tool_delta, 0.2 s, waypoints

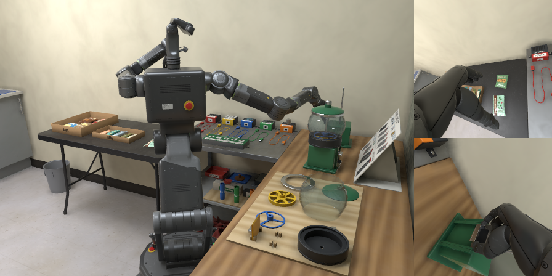R 691 576 1911, 48 85 -21, 39 1 92, 25, tips 16 19 124, 15 74 125, 6 45 63, -10 43 56, -22 42 51. L -230 335 2137, 0 100 0, 13 0 -99, 96, tips 15 12 123, 21 -106 124, 4 -106 125, -13 -107 122, -28 -104 102. Base. Camera 718, -1 33 94, 100 2 0

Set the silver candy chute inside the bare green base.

R505500507500500500485t502528492i503472491m500500500r500500500l500500500 L500500500 B500500500
